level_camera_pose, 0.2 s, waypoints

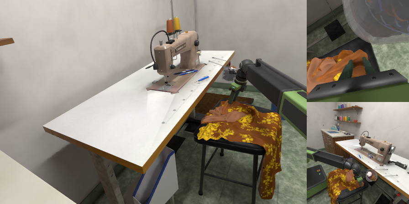R 434 622 1066, -17 96 22, 79 0 61, 35. Camera 1175, -6 47 88, 99 14 0
R608655517483596522579500561035

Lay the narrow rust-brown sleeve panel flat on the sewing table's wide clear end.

R608656517
